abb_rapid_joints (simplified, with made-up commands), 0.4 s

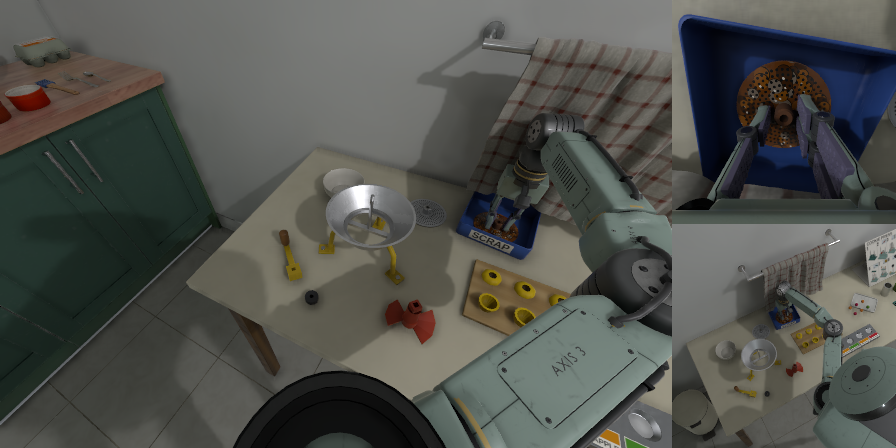R joints 69 94 -92 62 94 -90 17, 743 -400 29, 0 0 -100, 40 92 0, 29. Torso joints 587. Base. Camera 235 2 555, 68 2 -73, 3 -100 0
MoveAbsJ [68.6,93.9,-91.5,61.8,94.2,-90.5,16.9], v10, fine, tool0;
g_MoveTo 29.4;
Set_torso [586.5];
Set_base [0.0,0.0,0.0];

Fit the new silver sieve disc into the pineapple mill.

MoveAbsJ [68.6,95.5,-92.2,61.7,95.8,-90.6,16.8], v20, fine, tool0;
g_MoveTo 32.4;
Set_torso [585.5];
